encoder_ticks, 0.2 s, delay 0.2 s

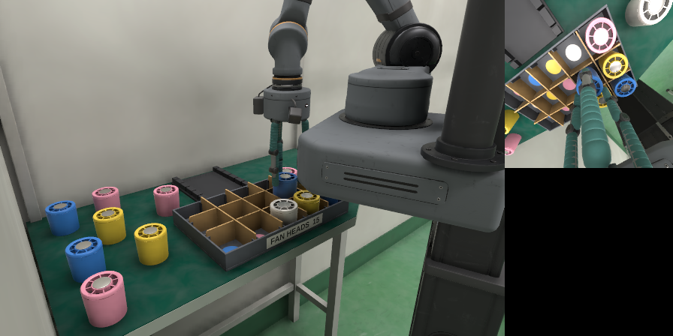R joints 90 -119 24 143 -2 15 35, 267 -41 90, 0 1 -100, -20 -98 -1, 56. Torso joints 781. Base. Camera -38 618 389, 48 -80 -36, -86 -51 -1
3069,698,2326,3672,2028,2218,2443,56,781,0,0,2048

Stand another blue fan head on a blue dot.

3082,690,2394,3670,2065,2142,2439,50,781,0,0,2048
